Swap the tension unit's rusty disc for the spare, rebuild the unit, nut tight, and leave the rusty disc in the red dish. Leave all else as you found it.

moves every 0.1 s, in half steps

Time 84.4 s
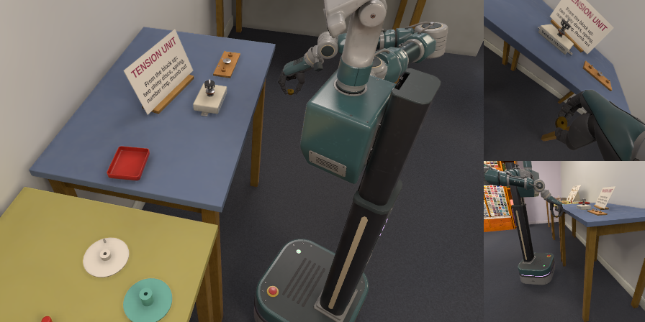C546 R549732568500600499403500522018t515530624i523563626m506563625r490543556l478542551e652667548

hold
R501494497
hold
hold
hold
hold
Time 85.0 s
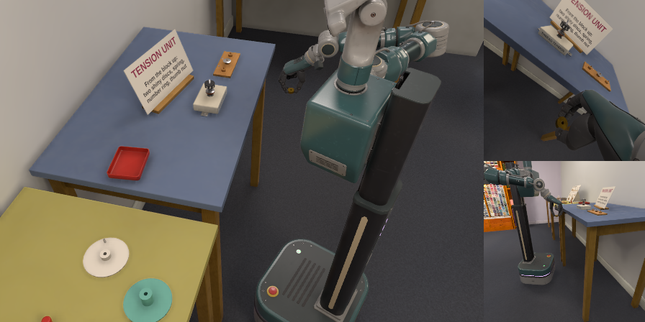C546 R549730568500600499403500522018t515530624i523563626m506563625r490543556l478542551e652666548

R499488498e500488500
R499472498e501476497
R499456496e501460497
R499446496e502452499
R499450496e501458497
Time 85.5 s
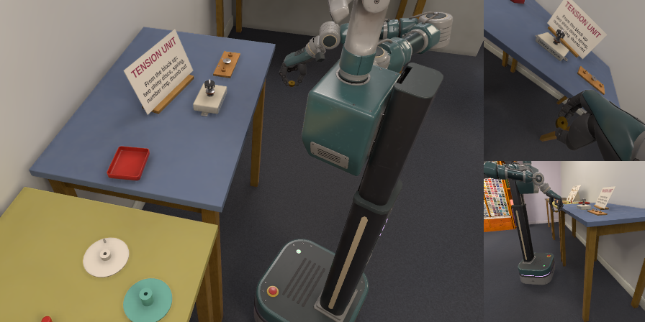C546 R549721568500600499403500522018t515530624i523563626m506563625r490543556l478542551e652659548

R499456498e502460499
R499464498e501464497
R499480498e497466503
Re498482501
hold
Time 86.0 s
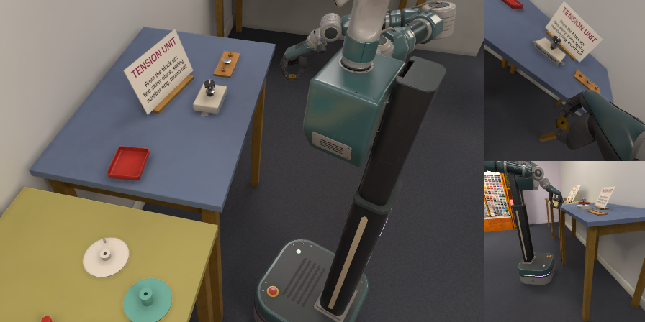C546 R549715568500600499403500522018t515530624i523563626m506563625r490543556l478542551e652651548

hold
R501498497502500499500
R499496496
R489490489502502499500
R477482479502504499500
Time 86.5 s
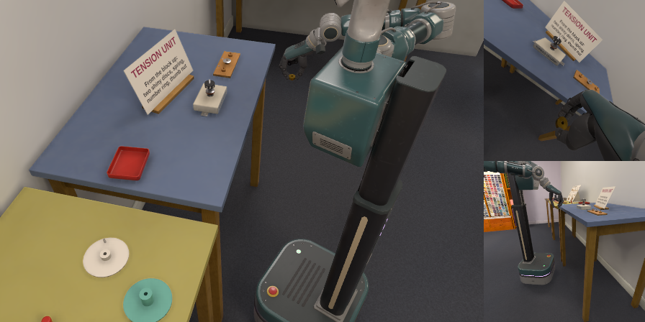C546 R548714567500600500403500523018t515530624i523563626m506563625r490543556l478542551e651651549

R453478462500506500500
R433480444500508500500
R419484435500510500500
R413488431500512500500t501511497i499493498
R412492429500512500500t501512497i499492498m500495499
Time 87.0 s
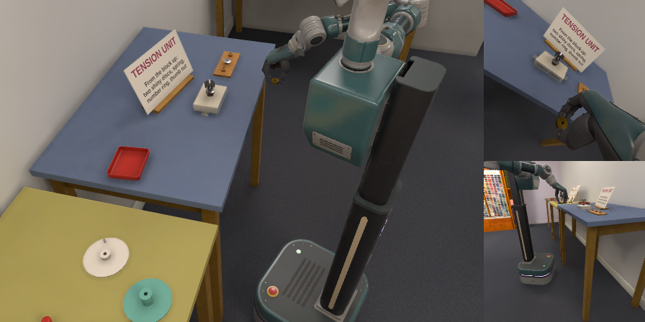C546 R532710555500600500405500530018t515530624i523563626m506563625r490543556l478542551e636650562

R412496429500512500500t501511497i499493498m500496499
R414496428500512500500t501512496i499492497m500495498e355492563
R414498428500512500500t501511497i499493498m500496498e347490547
R412500429500512500500e341492532
R414502428500512500500t501510497i499494498m500497499e341500515
